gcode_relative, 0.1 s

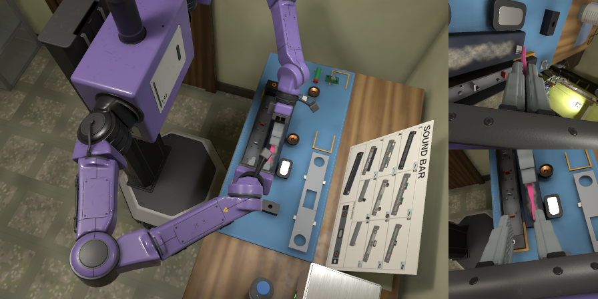R 427 -130 195, 0 72 -69, 100 0 0, 30. L 444 2 105, 0 -75 -66, 0 -66 75, 6. Base. Camera 486 -544 1160, -16 40 -90, 95 31 -2

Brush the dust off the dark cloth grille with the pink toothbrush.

T2 G91 G1 X0.0 Y9.8 Z-0.9 A0.0 B0.0 C0.0 S0.0
